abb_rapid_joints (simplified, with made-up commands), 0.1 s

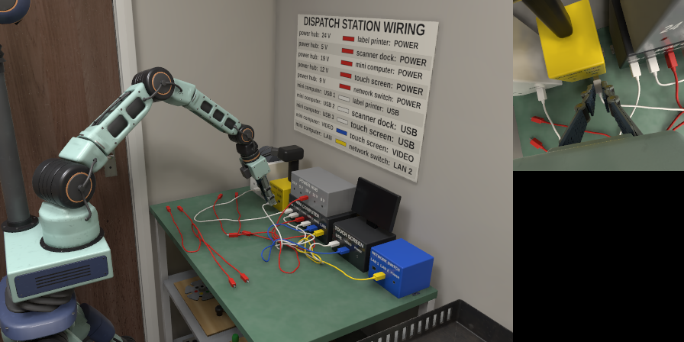R joints -30 54 -19 77 15 29 10, 711 190 59, 40 0 -91, -1 -100 -1, 16. Torso joints 341. Base. Camera -63 -1112 730, 45 82 -35, 88 -48 1
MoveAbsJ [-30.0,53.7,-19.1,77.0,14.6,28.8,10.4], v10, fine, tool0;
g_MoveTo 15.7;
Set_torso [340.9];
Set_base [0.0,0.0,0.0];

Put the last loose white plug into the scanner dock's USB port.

MoveAbsJ [-29.1,54.6,-18.6,75.0,14.8,29.7,10.2], v80, fine, tool0;
g_MoveTo 0.0;
